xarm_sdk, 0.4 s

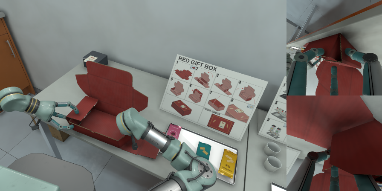R 509 -155 41, 53 18 -83, -9 98 15, 0, tips 0 -8 145, 5 4 145, -4 4 146. L 438 95 79, 40 -66 -64, 32 75 -57, 61, tips 0 40 147, 33 -19 147, -32 -18 146. Base. Camera -19 -334 746, 72 17 -67, 28 -96 6
right.set_servo_cartesian([509.0, -155.1, 40.6, 169.6, 32.5, 179.7])
right.set_gripper_position(0)
right.move_thumb(0.0, -8.0, 144.5)
right.move_index(4.9, 4.3, 145.2)
right.move_middle(-4.2, 4.2, 146.0)
left.set_servo_cartesian([438.4, 94.5, 78.8, -138.1, 30.6, -178.5])
left.set_gripper_position(364)
left.move_thumb(0.0, 40.2, 146.7)
left.move_index(33.0, -19.2, 146.7)
left.move_middle(-31.9, -18.5, 146.2)
base.move(0.0, 0.0, 0.0)

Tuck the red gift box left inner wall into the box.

right.set_servo_cartesian([507.8, -155.2, 33.1, 169.8, 31.2, 179.9])
right.set_gripper_position(249)
right.move_thumb(0.0, 20.3, 124.0)
right.move_index(-27.8, -16.1, 111.4)
right.move_middle(29.7, -17.6, 109.3)
left.set_servo_cartesian([436.5, 88.3, 79.3, -136.2, 33.3, -186.1])
left.set_gripper_position(20)
left.move_thumb(0.0, 11.4, 137.2)
left.move_index(2.3, -1.3, 133.2)
left.move_middle(-0.6, -0.6, 132.0)
base.move(-0.2, 0.0, 0.0)
